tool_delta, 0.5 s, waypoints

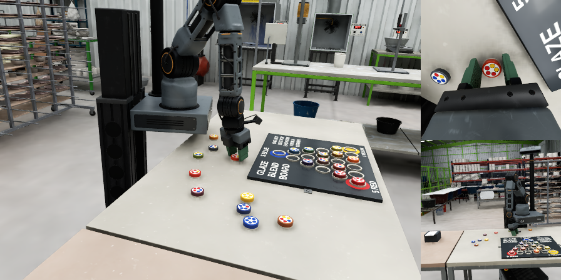R 114 441 1055, 20 96 19, 67 1 -74, 43. Base. Camera 464, 1 35 94, 100 -4 0

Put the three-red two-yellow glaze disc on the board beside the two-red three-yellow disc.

R500499499500500500483 B500500500
